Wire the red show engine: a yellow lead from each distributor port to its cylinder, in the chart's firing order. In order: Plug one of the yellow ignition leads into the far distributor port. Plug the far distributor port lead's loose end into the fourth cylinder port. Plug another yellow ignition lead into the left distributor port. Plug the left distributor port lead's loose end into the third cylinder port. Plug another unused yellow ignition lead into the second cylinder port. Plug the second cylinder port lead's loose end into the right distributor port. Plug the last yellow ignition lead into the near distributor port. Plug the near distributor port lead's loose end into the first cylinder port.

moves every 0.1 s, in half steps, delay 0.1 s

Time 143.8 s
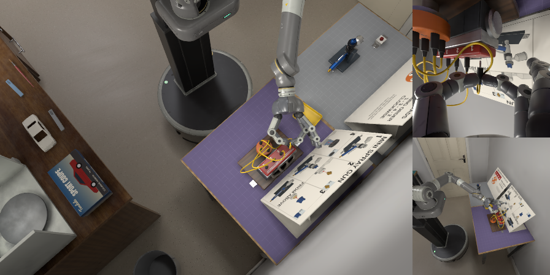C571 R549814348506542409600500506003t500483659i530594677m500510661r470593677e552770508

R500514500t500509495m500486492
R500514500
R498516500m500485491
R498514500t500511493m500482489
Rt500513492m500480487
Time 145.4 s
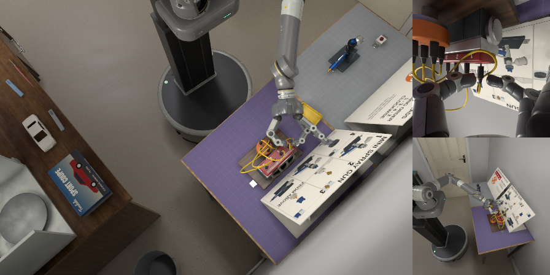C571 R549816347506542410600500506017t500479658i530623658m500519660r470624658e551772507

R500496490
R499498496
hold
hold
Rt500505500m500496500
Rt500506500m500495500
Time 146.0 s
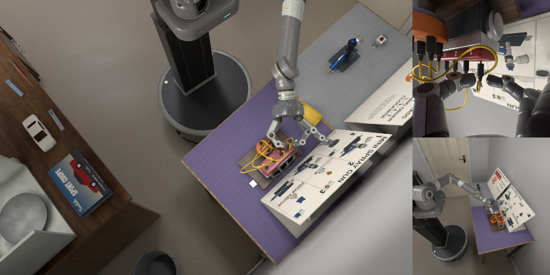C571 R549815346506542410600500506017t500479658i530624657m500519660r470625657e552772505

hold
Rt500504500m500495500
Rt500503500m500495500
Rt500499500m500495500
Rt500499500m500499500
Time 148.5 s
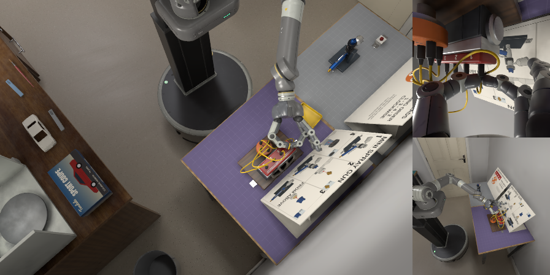C571 R549817345506542410600500506000t500487656i530595676m500510659r470596676e552772505

Rt500512493i500503499m500480487r500502499
Rt500502498i500514492m500493494r500513493
Rt500492501i500520489m500508500r500521488
Rt500488502i500525483m500513501r500523486
Rt500487502i500515489m500515501r500518487
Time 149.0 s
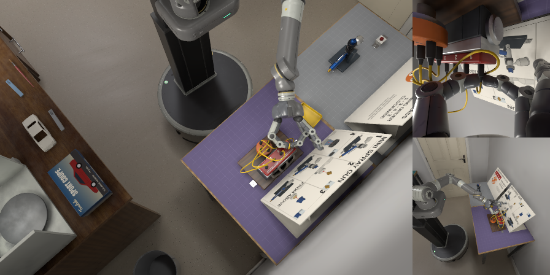C571 R549817345506542410600500506003t500485657i530608670m500511659r470606670e552772505

R500500500i500506495m500509501
Rt500497500i500504496m500503500
Rr500505496
Ri500504497m500499500
Ri500505496r500503497
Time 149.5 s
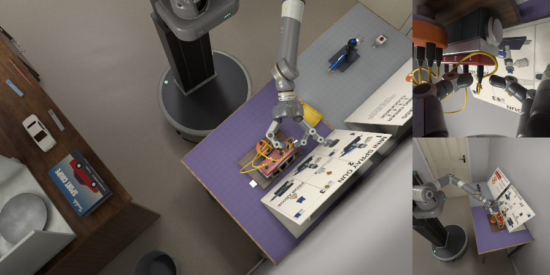C571 R549818346506542410600500506027t500474658i530621660m500524660r470622660e552773505

Ri500503497
hold
R499492508i500501499
R498482525
R498466545e493468544
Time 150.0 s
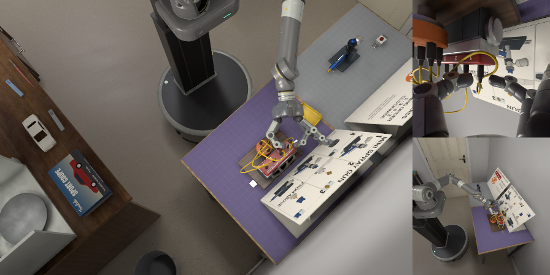C571 R549817346506542410600500506026t500474658i530622660m500523660r470625657e552772506

R496448560e489452563
R496432570
R496420580
R494420580
R494430572
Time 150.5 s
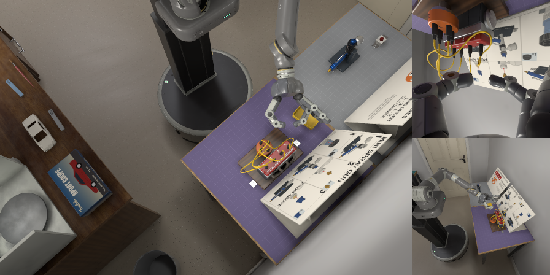C571 R548801364506542410600500507026t500474658i530623658m500523660r470625657e547755523

R496446556
R499460539e467424532
R498476525e477452518
hold
hold
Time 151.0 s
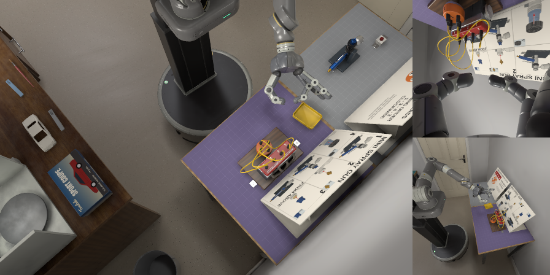C571 R547788378506542410600500507026t500474658i530623658m500523660r470625657e538733536

hold
hold
hold
R500500500
hold
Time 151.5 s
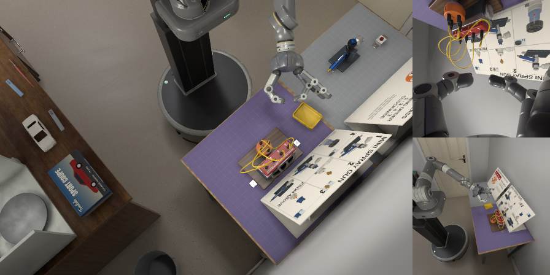C571 R547788378506542410600500506026t500474658i530623658m500523660r470625657e538732535

hold
hold
hold
hold
hold
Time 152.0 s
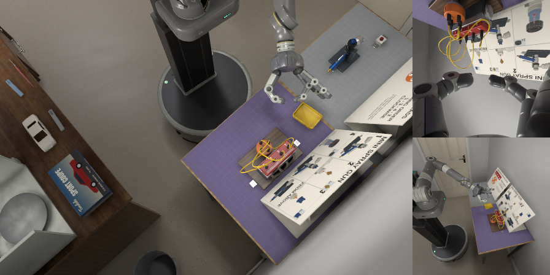C571 R547788378506542410600500506026t500474658i530623658m500523660r470625657e538732536

done
